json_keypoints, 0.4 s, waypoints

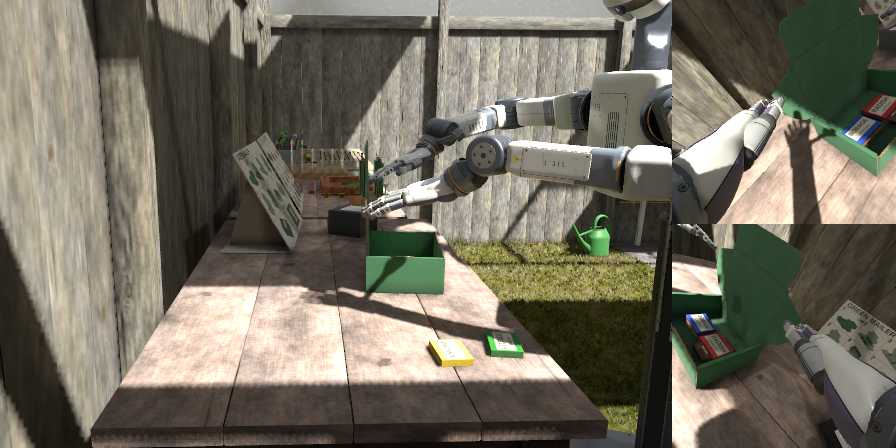R 537 -256 156, 13 27 -95, 89 38 24, 30, tips 56 103 75, 27 143 97, 4 153 102, -17 145 97, -40 123 85. L 587 217 160, 10 -28 -95, -88 42 -22, 29, tips 56 -104 74, 27 -143 97, 4 -153 102, -18 -145 97, -40 -123 85. Base. Camera 789 1378 428, -4 -98 -21, -100 4 0
{"right": {"points": [521.0, -288.8, 270.7, 514.8, -265.4, 150.5, 559.2, -246.4, 162.2], "thumb": [56.1, 103.5, 75.0], "index": [26.7, 143.0, 97.0], "middle": [4.3, 153.3, 102.1], "ring": [-17.5, 144.8, 97.4], "little": [-40.0, 123.1, 85.2]}, "left": {"points": [574.0, 250.6, 274.8, 564.8, 227.3, 154.9, 608.2, 206.8, 165.6], "thumb": [55.6, -103.8, 74.2], "index": [26.7, -143.0, 96.6], "middle": [4.3, -153.1, 102.2], "ring": [-17.6, -144.6, 97.3], "little": [-39.9, -122.9, 85.2]}, "base": [0.0, 0.0, 0.000]}

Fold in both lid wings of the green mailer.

{"right": {"points": [547.6, -296.3, 275.7, 531.7, -246.9, 164.7, 580.1, -238.8, 172.5], "thumb": [56.8, 103.7, 74.8], "index": [26.6, 143.2, 96.8], "middle": [4.3, 153.5, 101.9], "ring": [-17.4, 145.0, 97.2], "little": [-40.0, 122.1, 85.2]}, "left": {"points": [602.9, 253.8, 281.5, 579.9, 205.3, 171.4, 627.6, 194.4, 177.2], "thumb": [56.4, -103.8, 73.8], "index": [26.4, -143.3, 97.4], "middle": [4.7, -153.5, 102.2], "ring": [-17.5, -144.6, 97.2], "little": [-40.3, -122.9, 85.2]}, "base": [0.0, -0.1, 0.000]}
